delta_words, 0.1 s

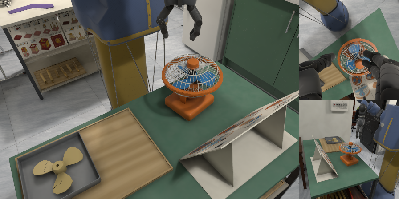R 90 445 810, 1 100 0, 99 -1 -12, 80, tips 0 -52 177, 15 50 178, -15 50 178. Camera 755, -4 70 71, 100 5 0

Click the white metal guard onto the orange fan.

done
